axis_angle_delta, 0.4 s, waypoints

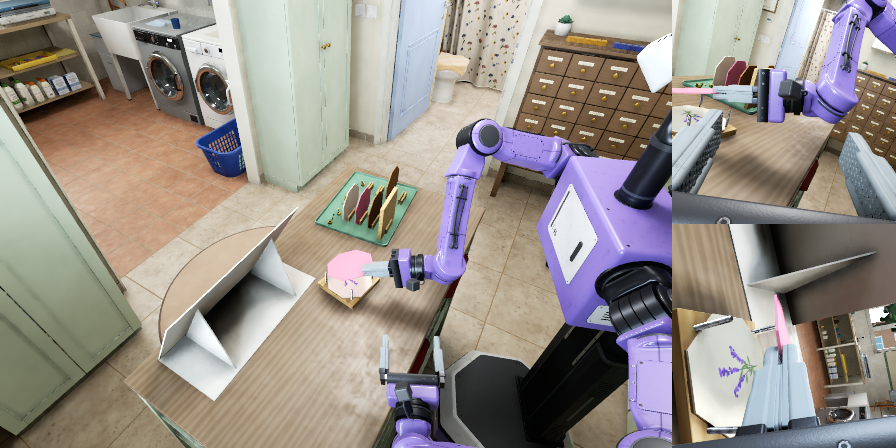R 588 54 108, 96 0 -27, 27 -15 95, 2. L 468 285 163, 8 -99 6, -99 -7 13, 94. Base. Camera 542 710 868, 14 -73 -67, -98 -19 -1

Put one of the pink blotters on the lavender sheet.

right position: 0.1 0.0 -0.7; rotation: -0.87 -0.16 -0.47 1.0; gripper: 0.0
left position: 0.0 -0.1 0.0
